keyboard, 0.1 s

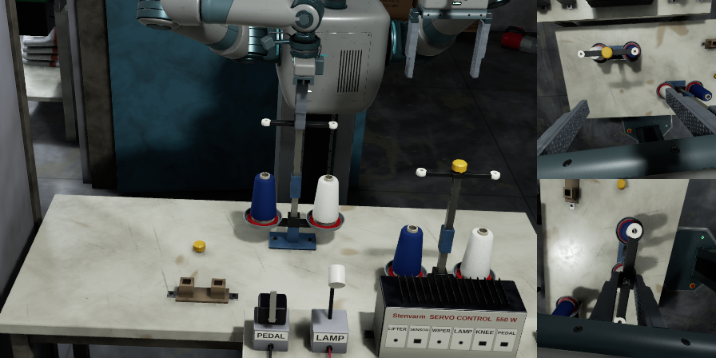R 105 824 1688, 0 100 0, 1 0 100, 25. L 385 631 1553, 0 100 0, -100 0 -9, 128. Base. Camera 1169, 2 50 86, 100 -4 0

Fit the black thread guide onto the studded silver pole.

R> z21
